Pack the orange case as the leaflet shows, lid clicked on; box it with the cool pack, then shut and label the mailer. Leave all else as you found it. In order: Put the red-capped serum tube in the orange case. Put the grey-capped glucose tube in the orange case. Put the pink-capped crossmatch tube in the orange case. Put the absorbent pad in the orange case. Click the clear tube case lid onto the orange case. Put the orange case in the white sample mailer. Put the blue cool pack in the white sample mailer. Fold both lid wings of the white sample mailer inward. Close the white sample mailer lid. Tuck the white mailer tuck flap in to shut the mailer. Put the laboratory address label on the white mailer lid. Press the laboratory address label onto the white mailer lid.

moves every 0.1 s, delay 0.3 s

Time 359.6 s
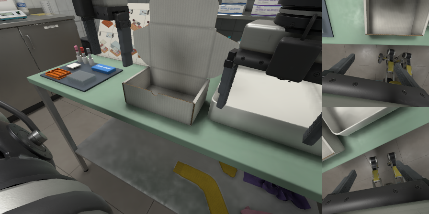C538 R539541293500600500576500435110e588499242 L472532337500600500576500435110e411489299 E540537

hold
R500498500 L500498500
R500492500e500492500 L500492500e500492500
R500484500e500483500 L500484500e500483500
R500477500e500478500 L500478500e500478500
R500474500e499477500 L500474500e501477499
R500476500e499478500 L500475500e501478499
R500479500e500479500 L500479500e500479500
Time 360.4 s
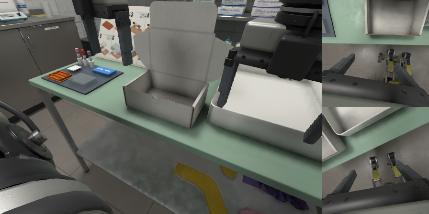C538 R539541294500600500576500435110e588500242 L472532337500600500576500435110e411490299 E540537

R500480500e500479500 L500480500e500479500
R500479500e500479500 L500479500e500479500
R500479500e500479500 L500479500e500480500
R500480500e500480500 L500480500e500480500
R500482500e500481500 L500481500e500480500
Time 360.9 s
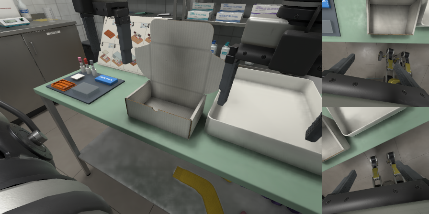C538 R539540293500600500576500435110e588499242 L472531337500600500576500435110e412489299 E540537

R500485500e501482501 L500485500e499482501
R500492500e502488501 L500492500e498488501
hold
R500500500
hold
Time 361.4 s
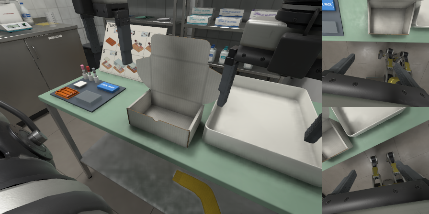C538 R539541294500600500576500435110e588499242 L472532337500600500576500435110e411489299 E540537

hold
hold
B500500502
B500500507
B500500513
B500500520
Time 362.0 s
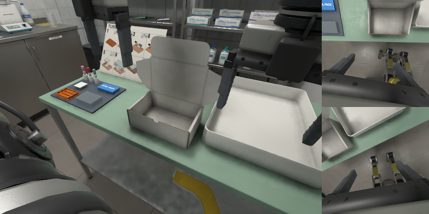C538 R539542293500600500576500435110e588499242 L472532337500600500576500435110e411489299 E540537

B500500526
B500500532
L499500500 B500500538
R499500500 B500500544
B500500549
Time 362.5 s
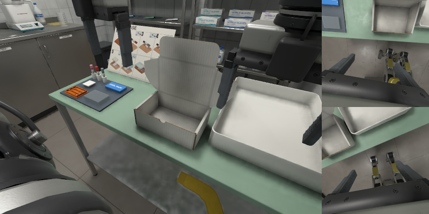C538 R539542293500600500576500435110e588499242 L472532337500600500576500435110e411489299 E540537

B500500554
B500500559
B500500564
B500500568
B500500572
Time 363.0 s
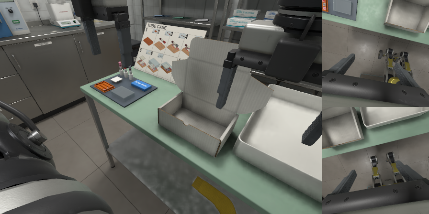C538 R538542293500600500576500435110e588499242 L471532337500600500576500435110e411489299 E540537

L499500500 B500500575
B500500578
B500500581
R500500501 B500500583
B500500584
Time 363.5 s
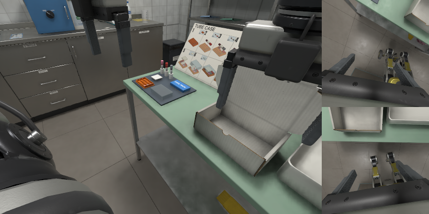C538 R538542293500600500576500435110e588499242 L471532337500600500576500435110e411489299 E540537

B500500585
B500500586
B500500587
B500500587
B500500586
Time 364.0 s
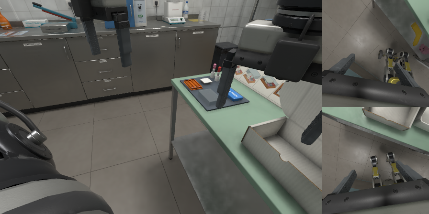C538 R538542294500600500576500435110e588499243 L471532337500600500576500435110e411489299 E540537

B500500584
B500500582
B500500580
B500500578
B500500575
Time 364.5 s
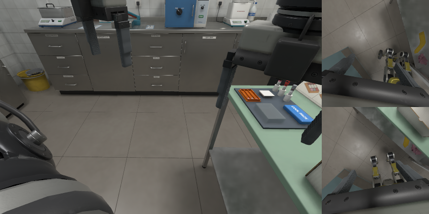C538 R538542294500600500576500435110e588499243 L471532337500600500576500435110e411489299 E540537

B500500571
B500500567
B500500563
B500500559
R500500499 B500500554
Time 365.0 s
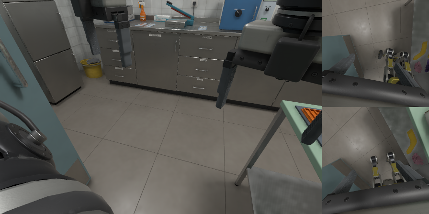C538 R538542294500600500576500435110e588499243 L471532337500600500576500435110e411489299 E541537

B500500548
L501500500 B500500542
B500500537
B500500531
B500500525
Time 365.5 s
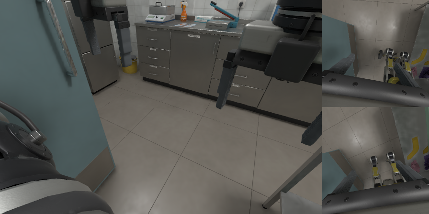C538 R538542294500600500576500435110e588499242 L471532337500600500576500435110e411489299 E541537

B500500519
R501500500 L501500500 B500500513
hold
B504500501
B514500500
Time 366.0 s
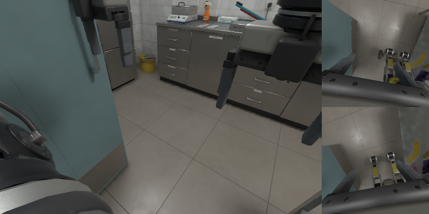C538 R538542294500600500576500435110e588499242 L471532337500600500576500435110e411489299 E541537

B528500500
B541500500
B550500500
B557500500
B562500500
